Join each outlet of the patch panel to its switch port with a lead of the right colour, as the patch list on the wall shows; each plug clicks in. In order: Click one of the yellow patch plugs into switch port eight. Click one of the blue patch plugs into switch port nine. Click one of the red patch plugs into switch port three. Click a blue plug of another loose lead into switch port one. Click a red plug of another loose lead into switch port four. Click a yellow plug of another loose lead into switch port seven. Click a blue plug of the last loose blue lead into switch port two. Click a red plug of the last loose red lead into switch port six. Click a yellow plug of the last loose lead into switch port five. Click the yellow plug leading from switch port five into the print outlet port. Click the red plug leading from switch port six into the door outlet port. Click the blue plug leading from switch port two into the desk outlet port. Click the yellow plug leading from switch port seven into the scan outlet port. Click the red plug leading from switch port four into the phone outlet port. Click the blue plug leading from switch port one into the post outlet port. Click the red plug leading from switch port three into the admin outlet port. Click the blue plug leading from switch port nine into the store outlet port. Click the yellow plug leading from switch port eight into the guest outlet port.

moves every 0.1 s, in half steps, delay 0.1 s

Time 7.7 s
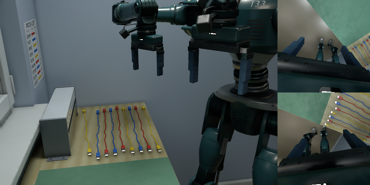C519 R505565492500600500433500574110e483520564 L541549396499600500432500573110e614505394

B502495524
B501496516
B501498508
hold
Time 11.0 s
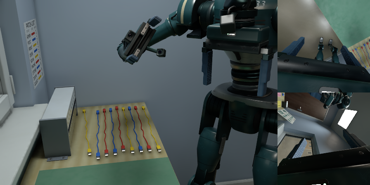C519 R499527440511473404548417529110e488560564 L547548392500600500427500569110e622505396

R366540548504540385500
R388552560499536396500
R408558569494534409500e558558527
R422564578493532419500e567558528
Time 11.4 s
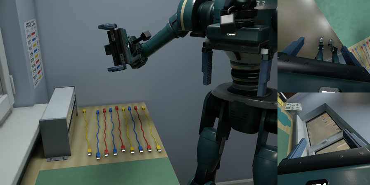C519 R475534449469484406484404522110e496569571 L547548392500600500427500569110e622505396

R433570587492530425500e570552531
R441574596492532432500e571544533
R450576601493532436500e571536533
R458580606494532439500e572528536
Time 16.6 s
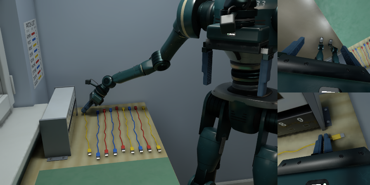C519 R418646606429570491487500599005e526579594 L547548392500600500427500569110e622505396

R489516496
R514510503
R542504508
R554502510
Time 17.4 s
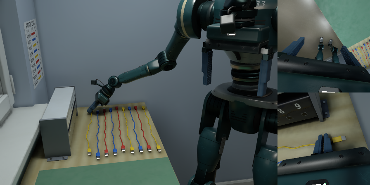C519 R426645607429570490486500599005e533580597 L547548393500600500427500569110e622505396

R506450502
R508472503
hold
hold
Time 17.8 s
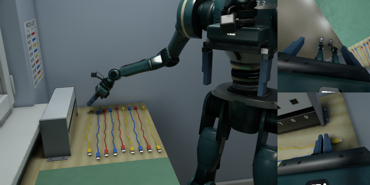C519 R427637607429570491487500599005e538577602 L547548392500600500427500569110e622505396

R498500499
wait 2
R499500502499510497518
R498500506497522497500
R497500508495530496500
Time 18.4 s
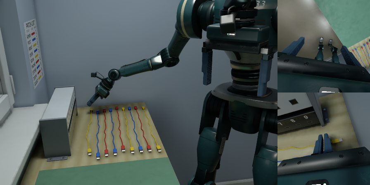C519 R427637607429570491487500599005e538577602 L547548392500600500427500569110e622505396

R499500508495536496500
R499498508495538496500
R499500508493536495500
R497500509495536496500
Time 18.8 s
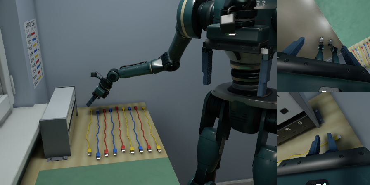C519 R427637609431572507514504599023e538582597 L547548392500600500427500569110e622505396

R499500510495538496500
R499500508495538496500
R499500508495536496500
R499500508495536496500
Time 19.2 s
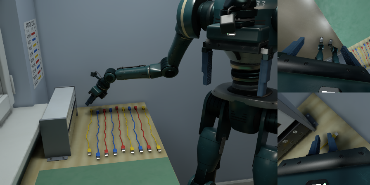C519 R426637611438575521541508591023e535587588 L547548392500600500427500569110e622505396

R502500507495536496500
R502500507495536496500
R502500507495536496500
R500500506493536495500
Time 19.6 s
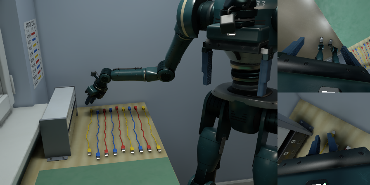C519 R427637613447578534564510576023e530589581 L547548392500600500427500569110e622505396

R500500506493536495500
R502498507495536496500
R502500505495536496500
R502500505495536496500
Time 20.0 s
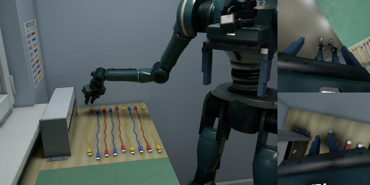C519 R427637615460581542582511556023e523589575 L547548392500600500427500569110e622505396

R502500505495536496500
R502498505495536496500
R501498503495534496500
R501498503495526496500
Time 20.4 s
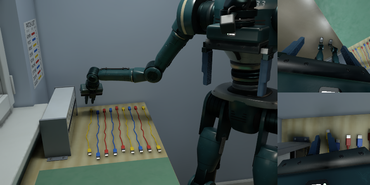C519 R428637616475584547594511531023e515586571 L547548392500600500427500569110e622505396

R501500503497518497500
hold
R500500500500504500500
hold
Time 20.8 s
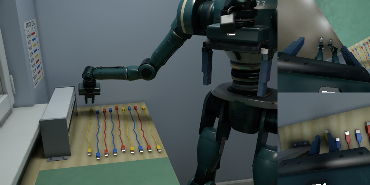C519 R428637617484586548598509517023e509583570 L547548392500600500427500569110e622505396

hold
R502526501501500492500
R506552500502500484500
R506556500503500486500
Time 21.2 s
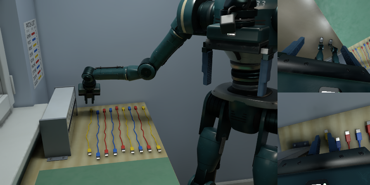C519 R428637617484586548598509516023e508581569 L547548392500600500427500569110e622505396

R502544501
R502528501
R500514500
hold
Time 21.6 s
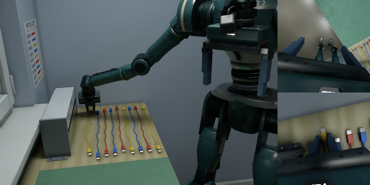C519 R429648617491586550599501515023e502576569 L547548392500600500427500569110e622505396

hold
hold
R501500498500500500477
R500502500
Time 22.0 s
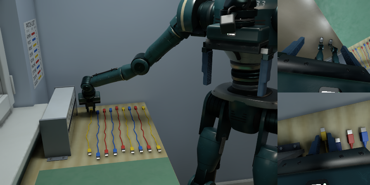C519 R429649617491586549599501515022e502576569 L547548392500600500427500569110e622505396

hold
hold
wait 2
R500488500500488500500
R500474500498476499500
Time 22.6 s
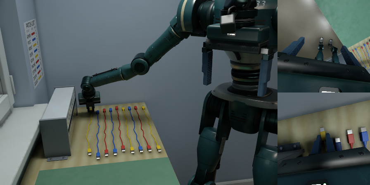C519 R429649617491586550599501515014e501576569 L547549392500600500427500569110e622505396

R503466499498470499500
R503466492500466500500
R504470482500464500500
R506474477500464500500
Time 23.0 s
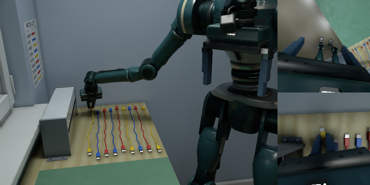C519 R429644616483587547594501533014e512584571 L547548393500600500427500569110e622505396

R505476474500462500500
R505478474500462500500
R505478474500464500500
R506478472500464500500
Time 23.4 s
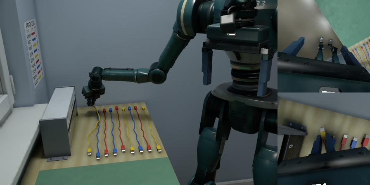C519 R430637610469586540579501561014e522589573 L547548392500600500427500569110e622505396

R502480471500464500500
R501486468498464499500
R499492468498464499500
R497494467500462500500
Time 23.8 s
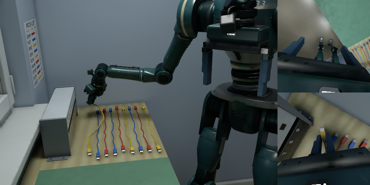C519 R431633604459586530560501580014e528591576 L547548392500600500427500569110e622505396

R495494466500462500500
R493494466500464500500
R494496464500464500500
R496498465500464500500
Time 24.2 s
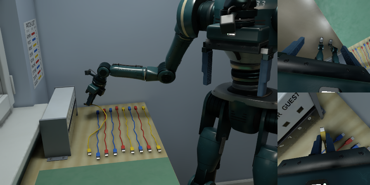C519 R430632596453586518536500593014e531590580 L547548393500600500427500569110e622505396

R494504470500464500500
R488512474498462499500
R485520482498462499500
R484522486500466500500
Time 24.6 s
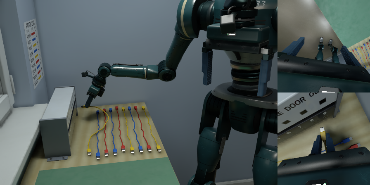C519 R428633589450586504509500600014e532588583 L547548392500600500427500569110e622505396

R488520487500472500500
R491514490500480500500
R495506496
hold
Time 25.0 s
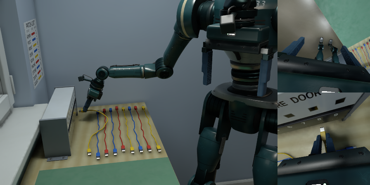C519 R425637587450586494487500599014e529586586 L547548392500600500427500569110e622505396

R500500500500500500500
hold
hold
R487502500499498502500
R477504500
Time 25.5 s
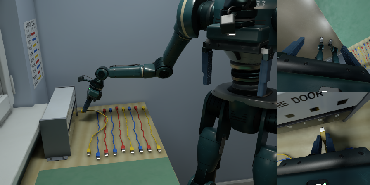C519 R425637587450586493486500599014e528586586 L547548392500600500427500569110e622505396

R473502499
R475500498
R478502496
R480502497
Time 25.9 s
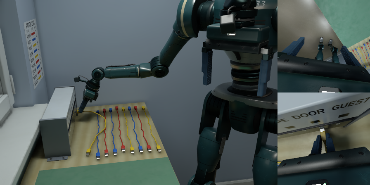C519 R420637587449586493486500599014e523584584 L547548392500600500427500569110e622505396

R484502497
hold
hold
hold
R486502497
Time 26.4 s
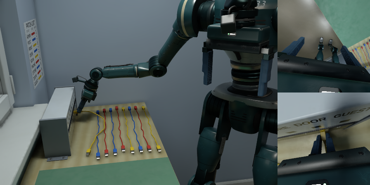C519 R418637586450586493486500599014e521583584 L547548393500600500427500569110e622505396

R478502496
hold
R478502496
hold
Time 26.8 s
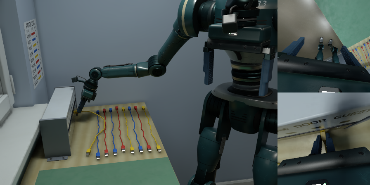C519 R418637586451587493486500599014e520583583 L548548392499600500427500569110e622505396

R480502497
R488502498
R496502499
R499502497
hold
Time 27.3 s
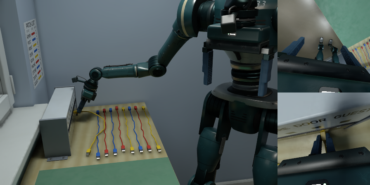C519 R418638586450586493486500599014e521583584 L547549392500600500427500569110e622505396

hold
R497502497497498501510
hold
hold
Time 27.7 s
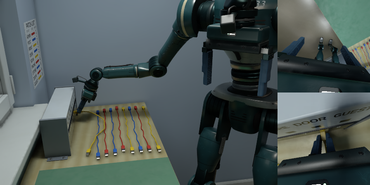C519 R418638586449586493486500599014e521584584 L547548392500600500427500569110e622505396

hold
R503496503500502500500
R514478507500506500500
R526464511500512500500
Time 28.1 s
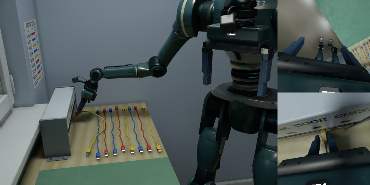C519 R418637586449586492486501599024e521584584 L547548392500600500427500569110e622505396

R526472518500522500500
R520488522501532498500
R516498521501538498500
R514498520502538501500
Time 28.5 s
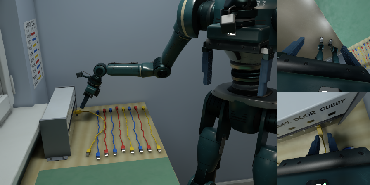C519 R423632590449586500501501600024e527586585 L547548392500600500427500569110e622505396

R516500521500538500500
R516498521501538498500
R514498520501538498500
R514500520500538500500
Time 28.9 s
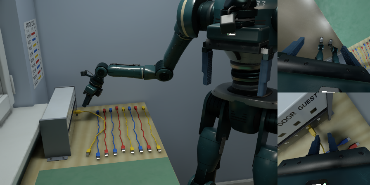C519 R426632594452586515530501595024e529589581 L547548393500600500427500569110e622505396

R516502521500538500500
R516500521502538501500
R516502521502536501500
R516502521500536500500
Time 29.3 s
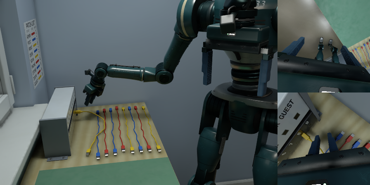C519 R430632599458586528556501583024e528591576 L547548393500600500427500569110e622505396

R515502522500538500500
R516504521501538498500
R515506518501538498500
R515508518500538500500
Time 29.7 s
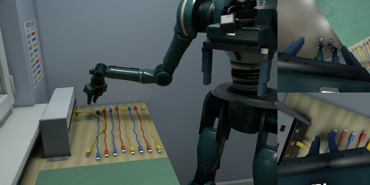C519 R433632603465586537574501567024e526591572 L547548393500600500427500569110e622505396

R515510518500538500500
R513512517502536501500
R513512517502536501500
R513512517500534500500
